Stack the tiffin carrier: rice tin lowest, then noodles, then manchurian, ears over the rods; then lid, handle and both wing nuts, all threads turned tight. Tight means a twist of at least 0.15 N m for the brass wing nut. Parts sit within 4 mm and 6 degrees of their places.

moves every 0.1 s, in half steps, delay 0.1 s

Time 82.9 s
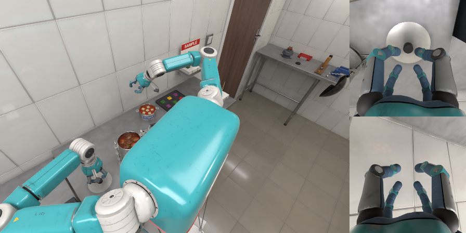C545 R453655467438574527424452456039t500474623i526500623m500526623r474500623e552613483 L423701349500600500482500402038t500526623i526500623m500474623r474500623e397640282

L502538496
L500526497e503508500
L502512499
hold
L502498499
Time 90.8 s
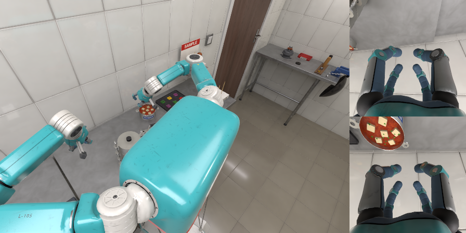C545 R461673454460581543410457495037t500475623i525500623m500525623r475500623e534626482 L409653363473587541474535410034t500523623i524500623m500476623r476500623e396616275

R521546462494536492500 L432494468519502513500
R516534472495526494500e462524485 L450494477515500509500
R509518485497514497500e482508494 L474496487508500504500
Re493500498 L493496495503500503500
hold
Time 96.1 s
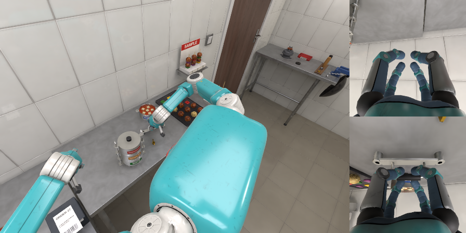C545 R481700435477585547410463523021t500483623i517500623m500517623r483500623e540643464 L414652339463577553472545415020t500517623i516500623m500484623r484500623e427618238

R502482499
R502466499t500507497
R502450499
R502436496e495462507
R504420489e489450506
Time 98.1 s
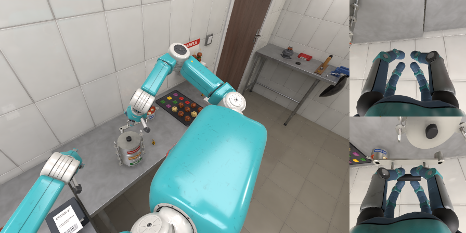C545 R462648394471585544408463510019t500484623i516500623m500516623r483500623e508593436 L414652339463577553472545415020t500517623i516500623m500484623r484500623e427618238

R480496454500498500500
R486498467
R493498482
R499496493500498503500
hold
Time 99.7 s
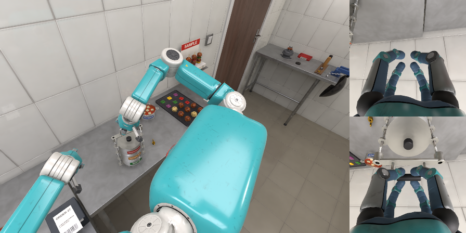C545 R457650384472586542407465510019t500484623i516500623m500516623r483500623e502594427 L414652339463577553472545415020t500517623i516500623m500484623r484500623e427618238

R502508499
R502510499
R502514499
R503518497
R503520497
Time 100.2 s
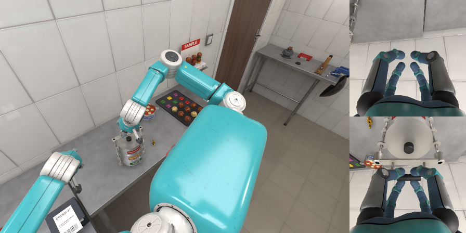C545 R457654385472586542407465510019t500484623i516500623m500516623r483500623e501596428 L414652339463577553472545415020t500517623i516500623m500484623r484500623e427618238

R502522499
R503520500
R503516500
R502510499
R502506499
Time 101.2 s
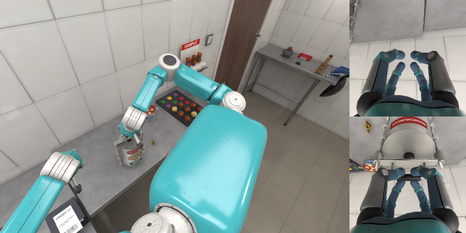C545 R457660385471586542407464510019t500484623i516500623m500516623r483500623e500601428 L414652339463577553472545415020t500517623i516500623m500484623r484500623e427618238

Rt500502499i498500499m500498499r502500499
Rt500499500i501500500m500501500r499500500
Rt500498500i502500500m500502500r498500500
Rt500497500i503500500m500503500r497500500
Rt500496500i504500500m500504500r496500500
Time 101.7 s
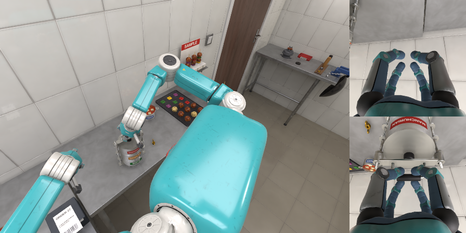C545 R457660385471586542407464510023t500482623i518500623m500518623r482500623e500601428 L414652339463577553472545415020t500517623i516500623m500484623r484500623e427618238

Rt500494500i506500500m500506500r494500500
Rm500504500r496500500
Ri503500500
hold
R503494497
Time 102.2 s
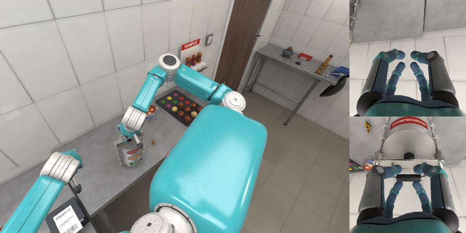C545 R457661385472586542407465510034t500476623i524500623m500524623r476500623e500601428 L414652339463577553472545415020t500517623i516500623m500484623r484500623e427618238

R510478490
R517460483499500498500
R539450491491504495500
R566452508482510491500e534474542
R585470534473514486500
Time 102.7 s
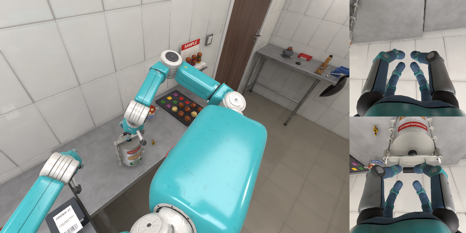C545 R463652383475589538406468514035t500476623i524500623m500524623r476500623e501597429 L413652338464576553472545415020t500517623i516500623m500484623r484500623e427618238

R590496550468516483500
R573536557472516484500
R547570554476514486500
R524590548481510490500
R510600544485508491500
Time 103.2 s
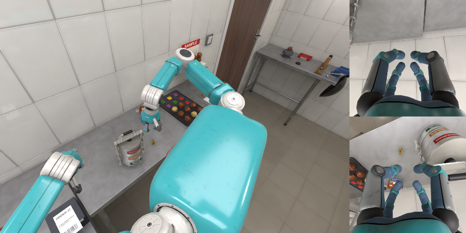C545 R481661396491598516406486532035t500476623i524500623m500524623r476500623e517604451 L414652339464577553472545415020t500517623i516500623m500484623r484500623e427618238

R506604542486506493500
R505604540488506495500
R505598540488506495500
R504588536488506495500e534552519
R503570529492506496500e526538513
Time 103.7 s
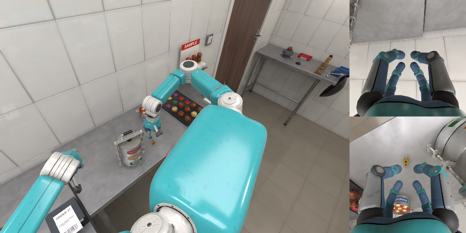C545 R483690407499600504408497539035t500476623i524500623m500524623r476500623e527623460 L414652339463577553472545415020t500517623i516500623m500484623r484500623e427618238

R504552520495504497500e516528507
R503528510
hold
hold
R502496499
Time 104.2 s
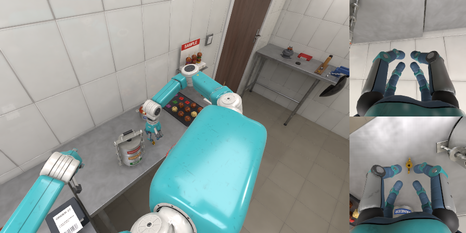C545 R483700411501600500409501541035t500476623i524500623m500524623r476500623e531630462 L414652339464577553472545415020t500517623i516500623m500484623r484500623e427618238

hold
hold
R500514497498502501500t500503499i497500499m500497499r503500499
R499530496500504503500t500506498i492500497m500492497r508500497
R500538497501504502500t500502500i498500500m500498500r502500500
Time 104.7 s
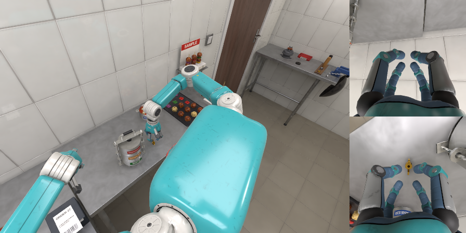C545 R483702411500600500409501542032t500477623i523500623m500523623r477500623e531630462 L414652339463577553472545415020t500517623i516500623m500484623r484500623e427618238

R500538497500504500500t500504499i495500499m500495499r505500499
R500532497t500500501i501500501m500501501r499500501
R502524499t500498501i502500501m500502501r498500501
R502514499
R502506499
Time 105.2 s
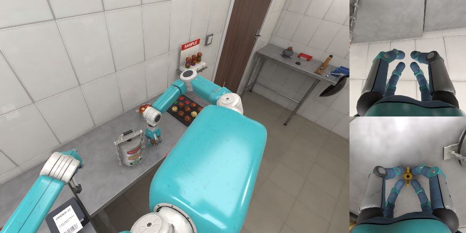C545 R483711411500600500410500544027t500479623i520500622m500520622r480500622e530637461 L414652339463577553472545415020t500517623i516500623m500484623r484500623e427618238

R502502499
hold
hold
hold
R500498500
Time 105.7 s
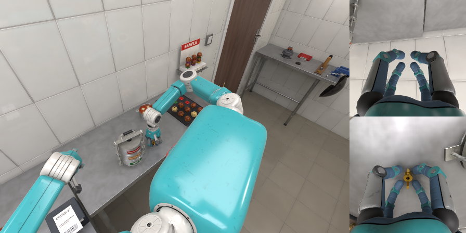C545 R483712410500600500410500544030t500478623i521500623m500521623r479500623e530637461 L414652339463577553472545415020t500517623i516500623m500484623r484500623e427618238

R500500500
R502502499
R502498499
Rm500501501
hold
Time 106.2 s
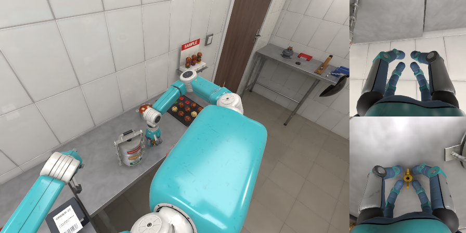C545 R483712411500600500410500544030t500478623i521500623m500521623r479500623e530638461 L414652339463577553472545415020t500517623i516500623m500484623r484500623e427618238

hold
hold
hold
Rt500506500i496500500m500495500r504500500
hold
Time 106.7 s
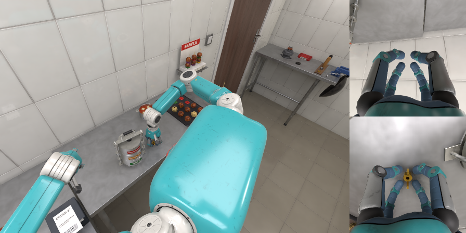C545 R482712411500600500410500544030t500478623i521500623m500521623r479500623e530638461 L414652339463577553472545415020t500517623i516500623m500484623r484500623e427618238

Rt500506500i495500500m500495500r504500500
Rt500506500i495500500m500495500r504500500
Rt500505500i495500500m500495500r504500500
Rt500506500i495500500m500495500r504500500
Rt500501500i495500500m500499500r505500500
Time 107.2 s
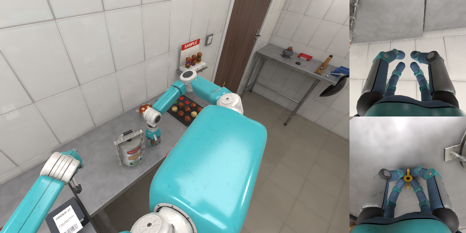C545 R483712410500600500410500544015t500487624i515500623m500515624r484500623e530637461 L414652339463577553472545415020t500517623i516500623m500484623r484500623e427618238

Rt500500499i499500500r505500500
Rt500504498i497500498m500496498r502500499
Rt500508497i492500496m500491496r506500497
Rt500510496i488500494m500488494r509500495
Rr509500495
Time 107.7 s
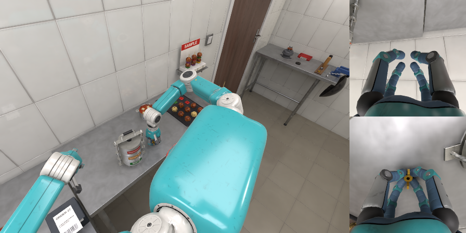C545 R482712411500600500410500544013t500488624i513500623m500514623r487500623e530637461 L414652339463577553472545415020t500517623i516500623m500484623r484500623e427618238

R503490500i490500495r509500495
R503470500
R499444496
R498424488500498500500
R495408481500496500500
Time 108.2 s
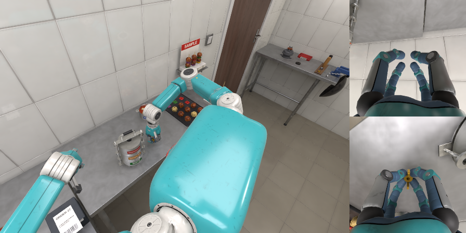C545 R482704410500600500410500544012t500489624i513500623m500514623r487500623e531634461 L414652339463577553472545415020t500517623i516500623m500484623r484500623e427618238

R492398471500496500500
R491392464500494500500
R491390461500494500500e472436484 Le500502500
R490390462500494500500
R488390460500492500500
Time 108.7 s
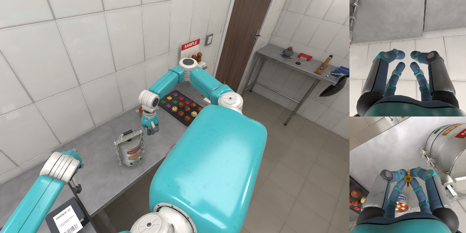C545 R480676402500600500408500540012t500489624i513500623m500514623r487500623e525619459 L414652339463576553472545415020t500517623i516500623m500484623r484500623e427618238

R481396458500492500500
R466408455500492500500
R445432452500488500500
R420464449500486500500
R403488448500484500500
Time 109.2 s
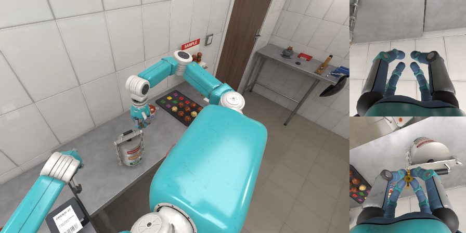C545 R470653389500600500405500531012t500489624i513500623m500514623r487500623e515606449 L414652339463577553472545415020t500517623i516500623m500484623r484500623e427618238

R399498449501484502500
R405502451500484503500
R422510458500488503500
R445520470501492502500
R473530486
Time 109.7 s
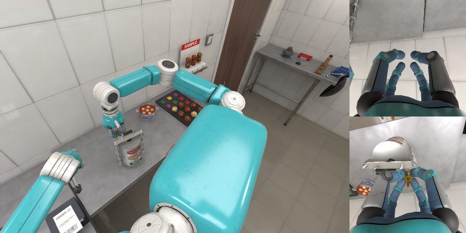C545 R446654376500600500402500518012t500489624i513500623m500514623r487500623e498607428 L414652339463577553472545415020t500517623i516500623m500484623r484500623e427618238

R492528496500498503500
hold
R503500500
Ri490501495r509501496
Ri490501495r509501496
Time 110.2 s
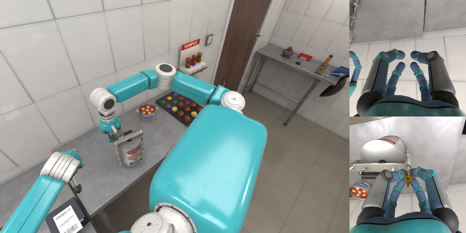C545 R443659375499600500401499516012t500489624i513500623m500514623r487500623e496610425 L414652339463577553472545415020t500517623i516500623m500484623r484500623e427618238

R503500500i490501495m501488495r509501496
R503504500499500498500i490501495m501488495r509501495
R503508497i490501495m501488495r509501495
R503508497i490502495m501488494r509502495e499500498
R502508499i490502495m501488494r509502495
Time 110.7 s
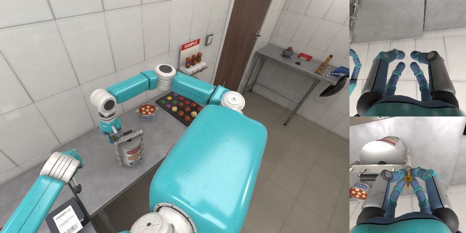C545 R443661375500600499401500516012t500489624i513500623m500514624r487500623e496611425 L414652339464577553472545415020t500517623i516500623m500484623r484500623e427618238

R502508499i490502495m501488494r509502496
R502508499i490502495m501488494r509502496
R502508499i490502495m501488494r509502496
R502508499i490502495m501488494r509502495
R503508497i490502495m501488494r509502495
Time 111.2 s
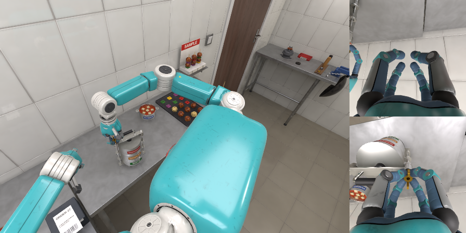C545 R443663375500600499401500516012t500489624i513500623m500514624r487500623e496612425 L414652339463577553472545415020t500517623i516500623m500484623r484500623e427618238

R502508499i490502495m501488494r509502495
R503510500i490502495m501488494r509502496
R503508500i490502495m501488494r509502496
Ri490502495m501488494r509502496
R502496499i490502495m501488494r509502496
Rt500507496i490502495m501488494r509502495
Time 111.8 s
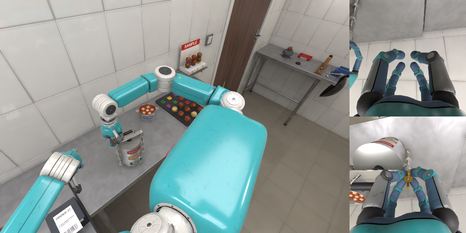C545 R443666375500600499401500516012t500489624i513500623m500514624r487500623e496613425 L414652339463577553472545415020t500517623i516500623m500484623r484500623e427618238

Ri490502495m501488494r509502495
R503498500i490502495m501488494r509502495
Ri490502495m501488494r509502496
Ri490502495m501488494r509502496
Rt500505498i494501497m500493497r505501498
Rt500501500i499500500m500499500r501500500
Rt500499500i501500500m500501500r499500500
Rt500497500i502500500m500502500r497500500
Rt500496499i503500499m500503499r496500499
Rt500493500i506500500m500506500r494500500
Rt500491500i509500500m500509500r491500501
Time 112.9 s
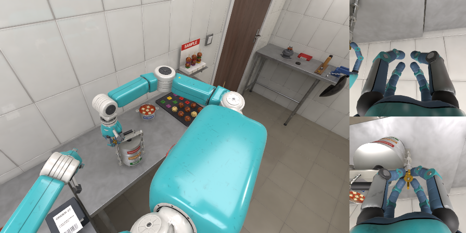C545 R443666375500600499401500516019t500485623i516500623m500517623r484500622e496613425 L414652339464577553472545415020t500517623i516500623m500484623r484500623e427618238

Rm500506500r494500501
Rr496500500
Ri502500500
Rr499500500
hold
R502486499
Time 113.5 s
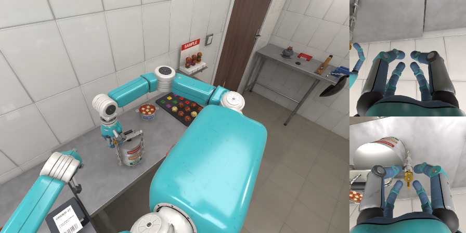C545 R443666375500600499401500516034t500477624i524500623m500524623r477500623e496614425 L414652339463577553472545415020t500517623i516500623m500484623r484500623e427618238

R502462499
R508440506500502500500
R524428527500504500500
R545438551500506500500
R562464573502510499500
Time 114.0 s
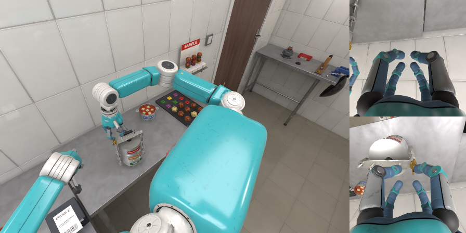C545 R447653379500600499402500518034t500477624i524500623m500524623r477500623e498608428 L414652338464576553472545415020t500517623i516500623m500484623r484500623e427618238

R574488587502512499500
R576496590499510498500e575500588
R576498590499510498500e583498582
R576498590500512500500e589498574
R578496589502512499500
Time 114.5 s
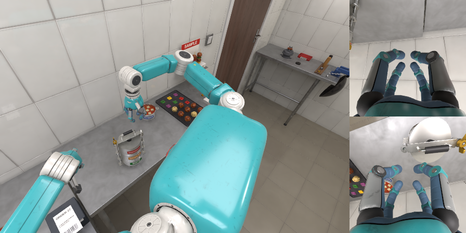C545 R466651404500600499404500528034t500477624i524500623m500524623r477500623e516606451 L414652339464577553472545415020t500517623i516500623m500484623r484500623e427618238

R578496589502512499500
R576500590500510500500
R575504588500510500500
R575512588500512497500
R574524587500512497500
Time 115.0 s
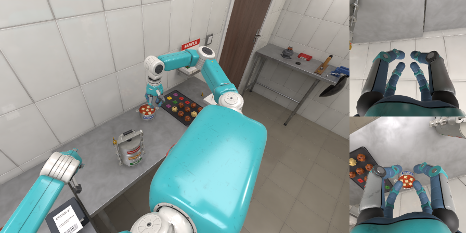C545 R487652429500600500408500539034t500477624i524500623m500524623r477500623e544607467 L414652339464577553472545415020t500517623i516500623m500484623r484500623e427618238

R573534585500510500500
R571538584500510500500
R571538584502510499500
R571538584502510499500
R571538584500510500500
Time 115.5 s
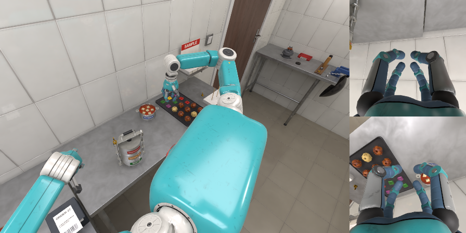C545 R506662453501600500412501548034t500477624i524500623m500524623r477500623e573608470 L414652339464577553472545415020t500517623i516500623m500484623r484500623e427618238

R573538585501510502500
R573538585501512502500
R571538584502512499500
R570540585502510499500
R571540584500510500500
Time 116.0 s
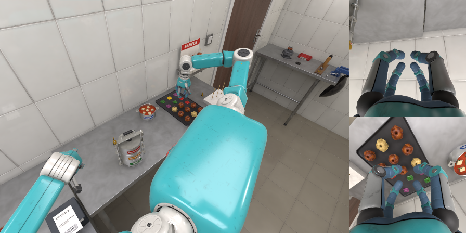C545 R525673476501600500417501556034t500477624i524500623m500524623r477500623e594605465 L414652339463576553472545415020t500517623i516500623m500484623r484500623e427618238

R571538584500510500500
R571538584503510500500
R573538585503512500500
R573538585500512500500
R571540584500510500500
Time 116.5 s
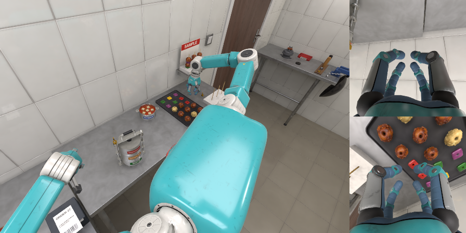C545 R544684500500600500424500565034t500477624i524500623m500524623r476500623e600604462 L414652339463576553472545415020t500517623i516500623m500484623r484500623e427618238

R570540582502510499500
R570538582502510499500e480524514
R567536579502510499500e476534517
R558530571503508500500e477538516
R550526555500508500500e477536513
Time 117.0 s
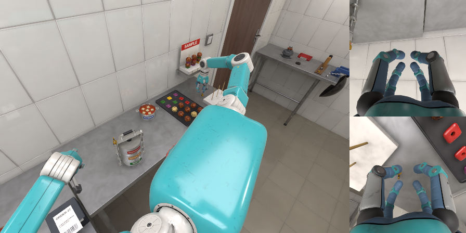C545 R563696523501600500430501571034t500477624i524500623m500524623r476500623e596611465 L414652339464577553472545415020t500517623i516500623m500484623r484500623e427618238

R535514539
R517506517502502499500
hold
hold
hold
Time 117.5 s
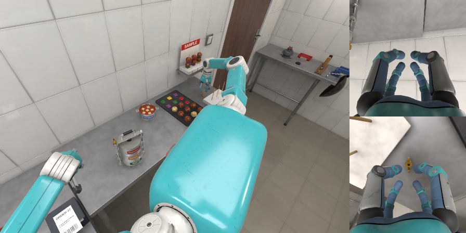C545 R568699530501600500432501573034t500477624i524500623m500524623r476500623e592617467 L414652339463577553472545415020t500517623i516500623m500484623r484500623e427618238

R499514498501498502500t500503499i497500499m500497499r503500499
R499532498t500506498i492500497m500491497r508500497
R499542498t500503499i497500499m500496499r503500499
R500542497500498500500t500499501i501500501m500501501r499500501
R500536497t500497501
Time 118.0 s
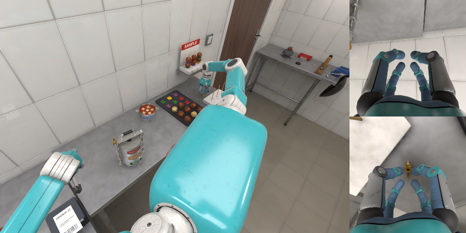C545 R568706529500600500431500573025t500481622i519500622m500518622r481500622e591620468 L414652339463577553472545415020t500517623i516500623m500484623r484500623e427618238

R502524499m500503501
R499514498
R500508500
hold
hold
